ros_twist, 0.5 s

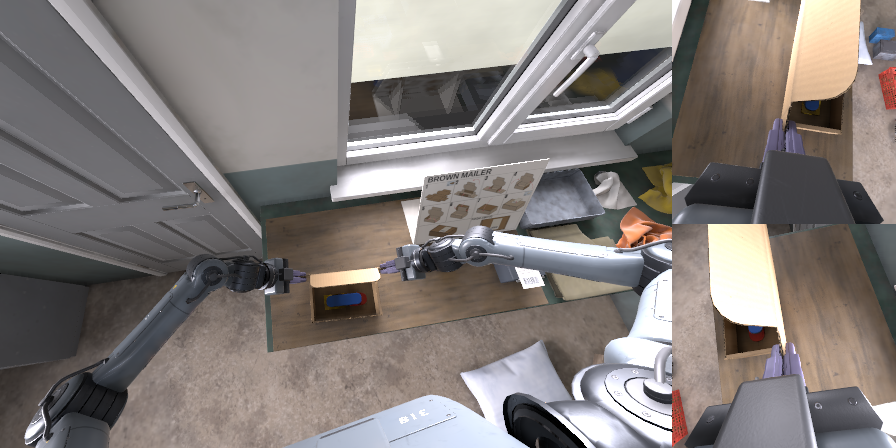R 318 -209 179, 16 55 -82, 98 -18 7, 6. L 367 53 180, -6 -57 -82, -98 18 -6, 6. Base. Head -17 69. Camera 214 -16 964, 35 -10 -93, -29 -96 0

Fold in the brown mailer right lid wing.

right_twist: {linear: {x: -0.010, y: 0.003, z: 0.000}, angular: {x: 0.03, y: -0.01, z: -0.41}}
right_gripper: {position: 0.000}
left_twist: {linear: {x: -0.011, y: 0.001, z: 0.000}, angular: {x: -0.03, y: -0.01, z: 0.41}}
left_gripper: {position: 0.000}
cmd_vel: {linear: {x: 0.000, y: 0.000}, angular: {z: 0.000}}
head: {pan: 0.00, tilt: 0.00}
